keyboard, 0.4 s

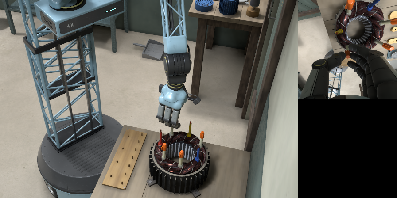R 101 1105 1074, -1 100 -1, -50 -1 -87, 11, tips 0 -17 175, 30 11 176, 0 17 179, -30 12 176. Base. Camera 2140, 0 68 73, 100 -1 0

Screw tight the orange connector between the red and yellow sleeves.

> d1 w1 e41 x11
